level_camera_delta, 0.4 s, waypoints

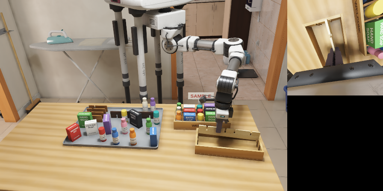R 283 675 859, -6 100 1, 23 1 97, 4. Base. Camera 759, -4 49 87, 100 7 0

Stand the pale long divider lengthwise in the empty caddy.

R499510500498500495496 B500500500
